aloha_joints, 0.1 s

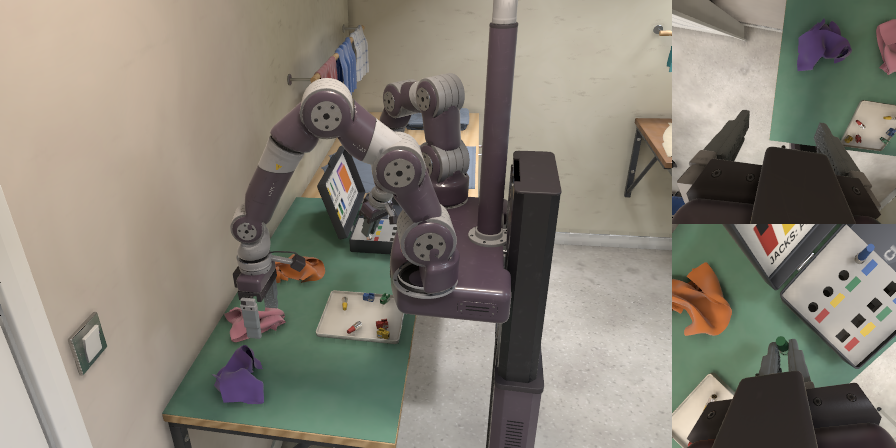R joints 48 7 86 76 -27 -12 14, 308 -432 125, 32 -21 -92, -57 -82 -1, 15. L joints 14 20 16 114 0 30 -14, 390 268 291, 0 0 -100, 0 -100 0, 94. Torso joints 902. Base. Camera -45 1204 1040, 24 -85 -47, -97 -24 -6
[0.236, 0.349, 0.277, 1.998, 0.000, 0.520, -0.236, 1.00, 0.840, 0.119, 1.505, 1.323, -0.478, -0.215, 0.252, 0.16, 0.902, 0.000, 0.000, 0.000]

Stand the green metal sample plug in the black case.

[0.236, 0.349, 0.266, 2.004, 0.001, 0.524, -0.236, 1.00, 0.837, 0.111, 1.549, 1.278, -0.156, -0.275, 0.074, 0.09, 0.900, 0.000, 0.000, 0.000]
